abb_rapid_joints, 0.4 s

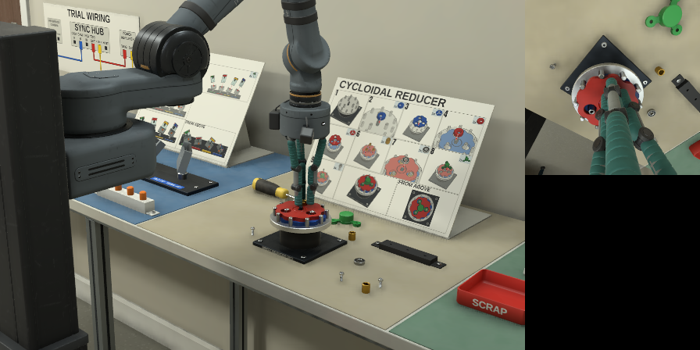R joints 16 -7 42 126 -4 14 -98, 512 -93 93, 1 0 -100, 100 -8 1, 13. Torso joints 891. Base. Camera -650 -1079 655, 69 65 -32, 69 -72 1
MoveAbsJ [16.0,-6.6,42.0,125.6,-3.6,13.7,-98.3], vmax, fine, tool0;
g_MoveTo 13.3;
Set_torso [891.0];
Set_base [0.0,0.0,0.0];

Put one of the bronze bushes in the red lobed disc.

MoveAbsJ [15.8,-6.4,42.1,125.4,-4.7,14.0,-97.4], vmax, fine, tool0;
g_MoveTo 28.3;
